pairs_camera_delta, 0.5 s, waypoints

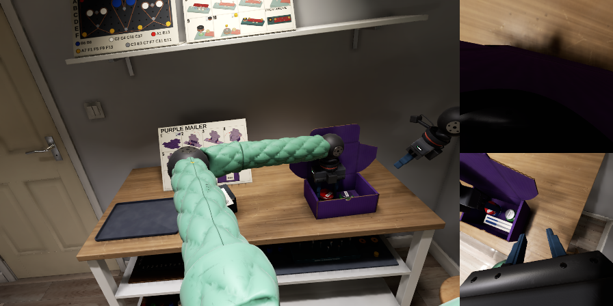R 605 33 900, -25 60 76, 82 -29 49, 40. L 374 155 995, 11 86 49, 99 -13 0, 53. Base. Camera 675, -11 -88 -45

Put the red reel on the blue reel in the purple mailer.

R: position x=+1 y=+0 z=-1 | L: position x=+2 y=+13 z=+7 rotation rx=+0.2 ry=+0.0 rz=+0.0 grip=-10 | base forward=+0 left=+0 turn_left=+0.0
